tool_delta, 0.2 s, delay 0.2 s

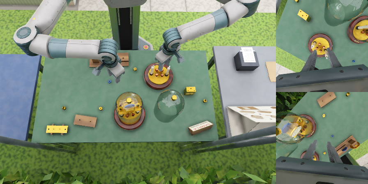R -93 927 410, 1 100 0, -67 0 74, 42. L 172 981 505, 1 100 0, -74 0 -67, 42. Base. Camera 1189, 3 94 34, 100 -3 0

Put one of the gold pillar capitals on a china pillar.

R607498509500501500500 L395544508500499500500 B500500500
